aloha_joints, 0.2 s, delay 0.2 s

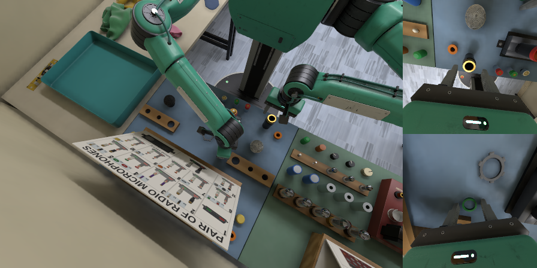R joints 97 0 -117 80 -79 64 -36, 576 89 14, 2 -1 -100, -92 -38 -1, 52. L joints 99 52 -105 139 87 -81 87, 377 193 107, 0 0 -100, 1 -100 0, 58. Torso joints 582. Base. Camera 766 139 745, -26 -21 -94, -53 84 -4
[1.726, 0.916, -1.831, 2.427, 1.523, -1.408, 1.514, 0.53, 1.689, -0.002, -2.050, 1.403, -1.378, 1.125, -0.629, 0.47, 0.582, 0.000, 0.000, 0.000]

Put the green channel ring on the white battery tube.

[1.726, 0.916, -1.831, 2.427, 1.523, -1.408, 1.514, 0.53, 1.689, -0.003, -2.049, 1.402, -1.377, 1.126, -0.629, 0.11, 0.582, 0.000, 0.000, 0.000]
